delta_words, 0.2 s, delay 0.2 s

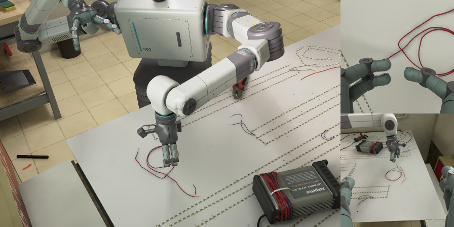R -284 546 1095, 48 37 -79, -86 0 -52, 126, tips 0 -75 146, 12 74 147, -12 74 147. L -66 796 762, -4 99 -10, -20 9 98, 17, tips 0 18 129, 12 -16 130, -12 -16 131. Camera 875, -5 63 78, 100 7 0

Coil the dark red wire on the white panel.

R right 0 tipaway 0 L right 11 near 13 tipnear 2 cw 32 tipright 3 close 1t500499499i500500500m500500499
